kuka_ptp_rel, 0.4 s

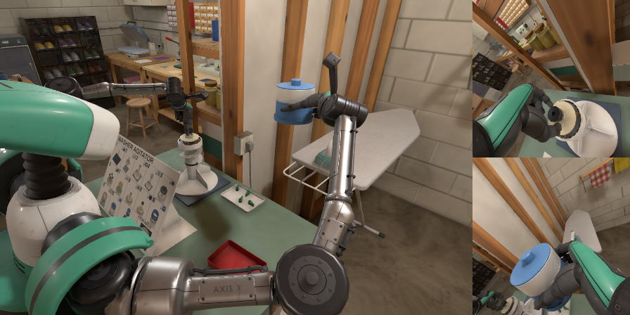R joints 104 53 -68 81 113 -49 56, 624 -152 484, 7 93 -37, 100 -9 -2, 91, tips 15 -11 123, 20 96 126, 4 95 126, -13 93 122, -28 94 107. L joints 135 50 -123 92 76 -81 81, 587 328 272, 0 1 -100, -73 -68 0, 23, tips 15 -20 124, 15 -73 125, 6 -44 72, -10 -41 64, -21 -38 58. Torso joints 254. Base. Camera -12 -542 738, 61 61 -50, 71 -71 0

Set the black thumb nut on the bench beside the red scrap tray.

R: PTP_REL {A1 0.11, A2 0.02, A3 -0.01, A4 0.09, A5 -0.06, A6 -0.02, A7 0.13}
R: GRIP(76.2)
L: PTP_REL {A1 -3.22, A2 11.46, A3 5.88, A4 -1.58, A5 16.54, A6 18.58, A7 -56.48}
L: SET_ring({ring_x 0.0, ring_y 1.0, ring_z 1.4})
